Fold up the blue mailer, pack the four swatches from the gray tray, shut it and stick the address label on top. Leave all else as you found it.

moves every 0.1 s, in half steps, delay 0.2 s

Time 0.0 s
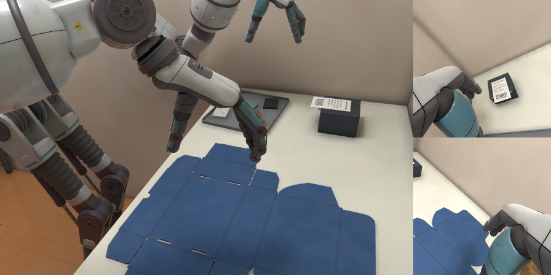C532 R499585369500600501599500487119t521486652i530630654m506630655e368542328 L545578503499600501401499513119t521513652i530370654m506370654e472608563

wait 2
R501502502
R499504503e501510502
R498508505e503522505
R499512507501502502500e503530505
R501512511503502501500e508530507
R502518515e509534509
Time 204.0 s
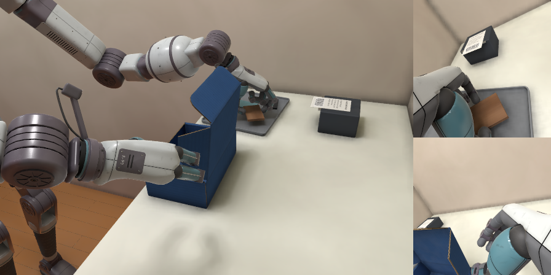C532 R482599378526564572594500467034t522530653i530585655m506585654e331548326 L531639498500600500400500492031t524477636i524407637m509444581e406613548

hold
hold
hold
L491480487
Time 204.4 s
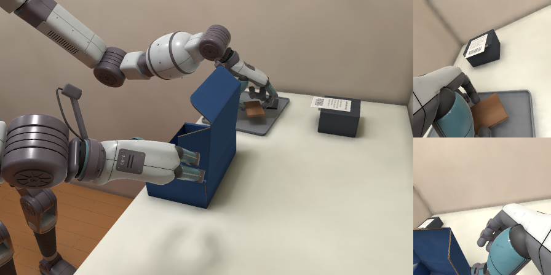C532 R482599378526564572594500467034t522530653i530585655m506585654e331548326 L531635498500600500400500492031t524477636i524407637m509444581e407612548

L479458470
L469436456
L458426448
L440430446
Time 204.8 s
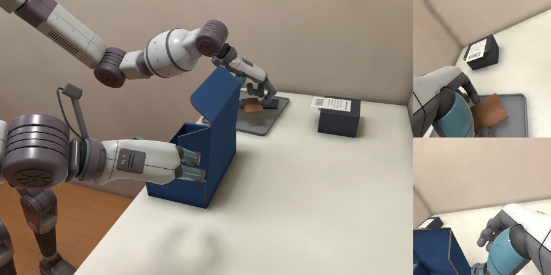C532 R482599378526564572594500467034t522530653i530585655m506585654e331548326 L528629494501600500400500492031t524477636i524407637m509444581e408612547

L425444448501498502500
L410466456e478518494
L400482464501496502500e466524501
L393494468e459528500
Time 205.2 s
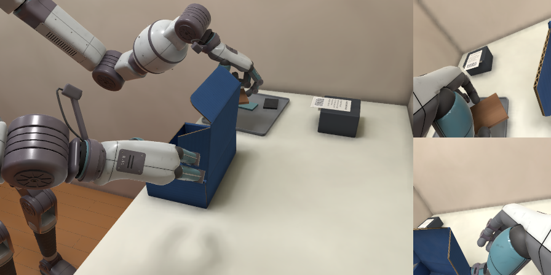C532 R482600378526564572594500467034t522530653i530585655m506585654e331548326 L514616482501600500400501491031t524477636i524407637m509444581e408613543

L392496466499498503500e458530494
R500500500 L395498460499496503500e461528487
L406498449
L439496426501496502500
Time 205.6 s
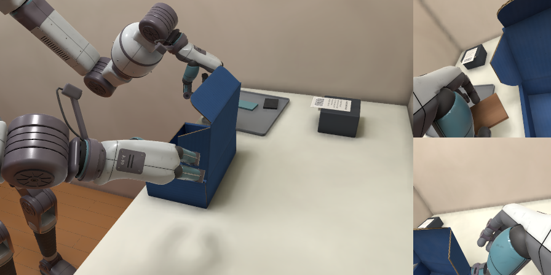C532 R482599378526564572594500467034t522530653i530585655m506585654e331548326 L492614475501600499401501489031t524477636i524407637m509444581e399619543

L474498403502496504500
L498500389
L510500387501498502500
L514500389500496500500
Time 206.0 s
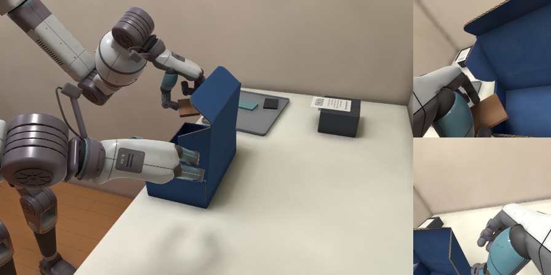C532 R482599378526564572594500467034t522530653i530585655m506585654e331548326 L481613461501600500401501486031t524477636i524407637m509444581e397623533

L513502395e522482417
L508528420498498501500e505492447
L506558449
L503582476
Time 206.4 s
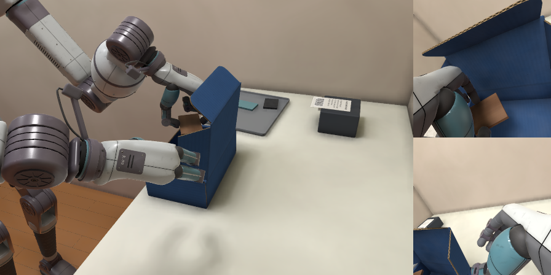C532 R482599378526564572594500467034t522530653i530585655m506585654e331548326 L483613437500600501401500484031t524477636i524407637m509444581e402620513

L502586495499500498500
L499588503
L499584503e471520525
L500568500
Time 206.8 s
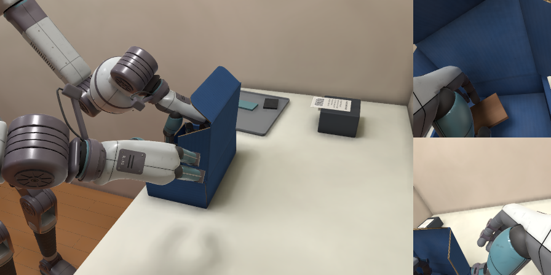C532 R482599378526564572594500467034t522530653i530585655m506585654e331548326 L484630430499600501401500483031t524477636i524407637m509444581e398622510

L500546500
L500526500
L499518503
hold
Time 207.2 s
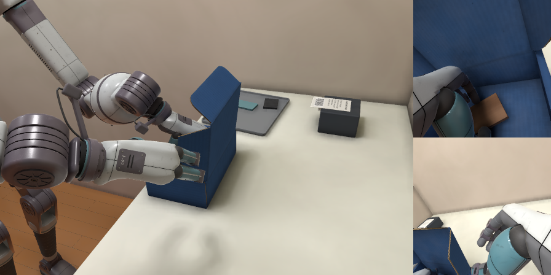C532 R482599378526564572594500466034t522530653i530585655m506585654e331548326 L484643430500600500401500483031t524477636i524407637m509444581e393625513

hold
L500502500
hold
Li500502499
L500500500t500499500i500501500
L500492500t500500501i500500501
L498462501t500501502i500499502
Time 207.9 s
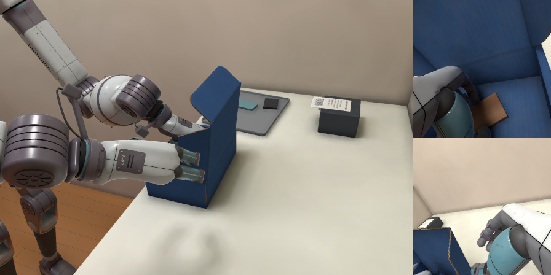C532 R482599378526564572594500467034t522530653i530585655m506585654e331548326 L484644430500600500401500483031t524477636i524407637m509444581e392626514

L498430501t498501501i500499502
L496408500t498502503i499498503m500500501e530482488
L495402503t498502504i499498505m500501506e535478485
L494402510500498500500i499498504m500500507e534478483
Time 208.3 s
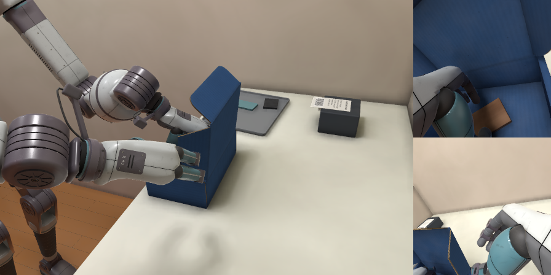C532 R482599378526564572594500467034t522530653i530585655m506585654e331548326 L484639430500600500401500483032t523478637i524406638m509444581e394625512

L495410523500492500500m500500507e530480488
L493442557501482502500t501501501m500500506
L493474591501474502500m500501505
L490496611501468502500
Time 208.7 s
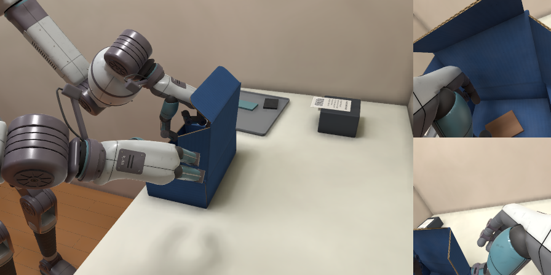C532 R482599378526564572594500467034t522530653i530585655m506585654e331548326 L483616433501600499402501481036t521480641i523403643m509445588e401620510

L491500612500466500500e461524524
L493502611503466501500e436534483
L497506611503466501500e433534466
L518506607503470501500e466516489
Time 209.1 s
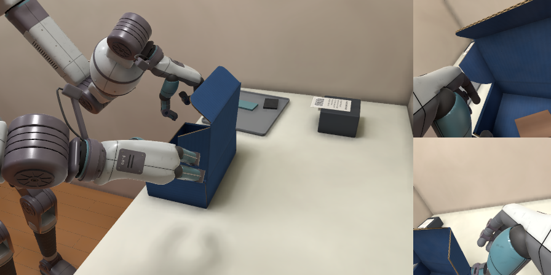C532 R482599378526564572594500467034t522530653i530585655m506585654e331548326 L481613451500600499407500463036t522481642i523403643m509446592e396623517

L542506600503474501500
L564506595503476501500
L573508590503478501500
L574504585503480501500
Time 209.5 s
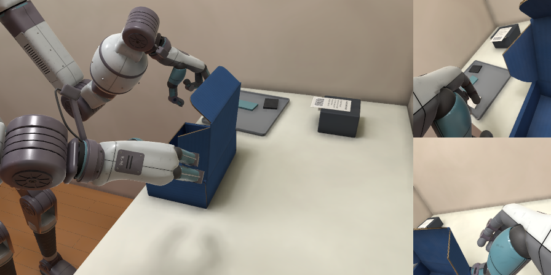C532 R482599378526564572594499466034t522530653i530585655m506585654e331547326 L485613476500600499419499441036t522481642i523403643m509446592e388627514

L575502582504480498500e531484494
L575502582501480497500e530482488
L572506581502480499500
L574504585502480499500
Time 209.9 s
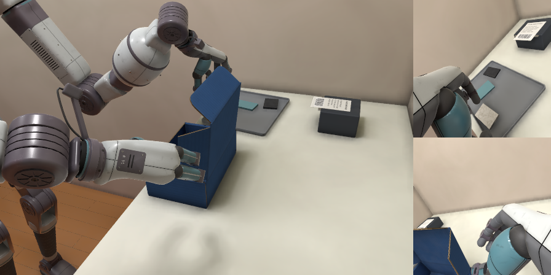C532 R482599378526564572594500466034t522530653i530585655m506585654e331548326 L498614493499600499428499430036t522481642i523403643m509446592e396624516

L576508584501482497500
L572516581501482497500
L564530570501484497500
L540546544501490497500
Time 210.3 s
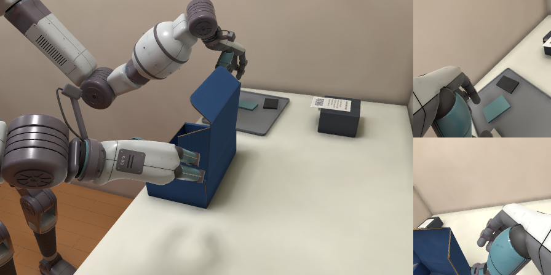C532 R482599378526564572594500466034t522530653i530585655m506585654e331548326 L516615513499600499441499420036t522481642i523403643m509446592e405618517

L517552518
L504536503502498499500
L500514500
L499500498501500497500e498502508
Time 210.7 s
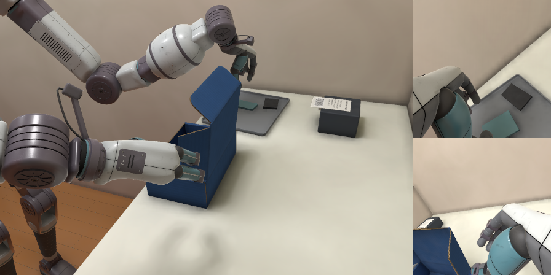C532 R482599378526564572594500466034t522530653i530585655m506585654e331548326 L526622523499600499447499415036t522481642i523403643m509446592e408616519

hold
L500500500
hold
hold
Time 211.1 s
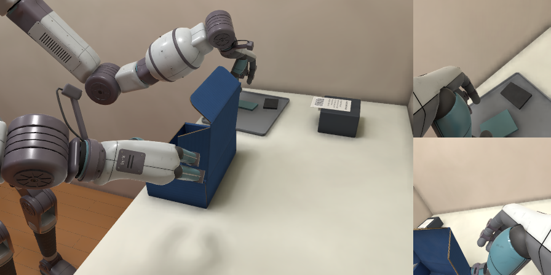C532 R482600378526564572594500467034t522530653i530585655m506585654e331548326 L525626523500600500448500415036t522481642i523403643m509446592e407616520

hold
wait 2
L500514500
L502530499
R500500500 L501544497
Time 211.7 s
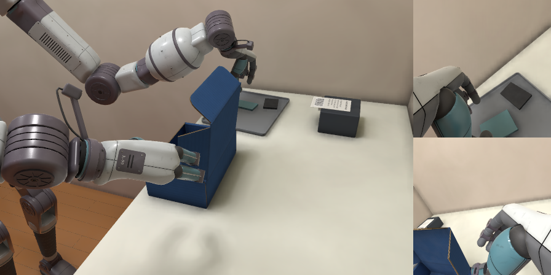C532 R482599378526564572594500467034t522530653i530585655m506585654e331548326 L526626523500600500448500415036t522481642i523403643m509446592e407616520

L501550497500502500500
L499550498
L499542498
L500534500
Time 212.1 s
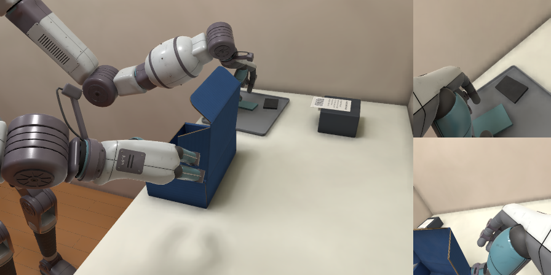C532 R482599378526564572594500466034t522530653i530585655m506585654e331548326 L526635523500600500447500415036t522481642i523403643m509446592e405618520

L500530500
L500524500
L500518500
L498514501
